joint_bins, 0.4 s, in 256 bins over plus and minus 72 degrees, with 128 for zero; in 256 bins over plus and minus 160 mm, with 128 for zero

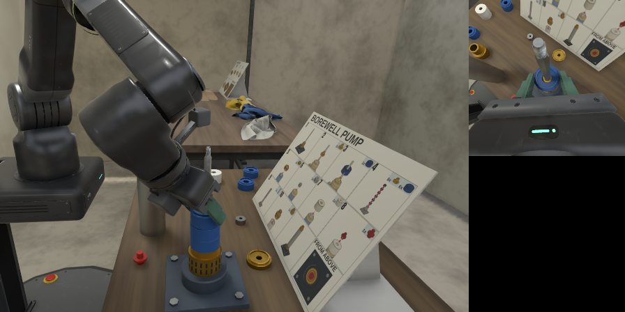R joints 55 48 69 41 74 66, 449 -394 872, 46 44 -77, 69 -72 0, 51. Torso joints 387. Base. Camera 406 -839 1129, 18 92 -33, 98 -17 6

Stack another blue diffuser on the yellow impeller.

128 129 128 128 128 128 151 128 128 128 128
